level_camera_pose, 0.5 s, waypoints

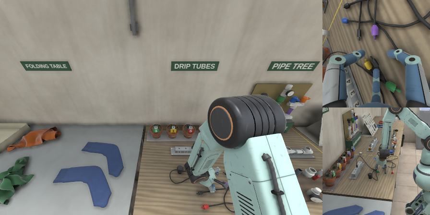R 281 703 317, 55 80 25, -72 61 -33, 60, tips 0 -38 147, 32 19 147, -33 19 147. Base. Camera 1550, 0 58 82, 100 0 0
R570676329555580525428561467060t500500500i500500500m500500500 B500500500

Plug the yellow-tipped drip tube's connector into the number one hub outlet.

R569676329558579520426562473033t500513500i488492500m511494500
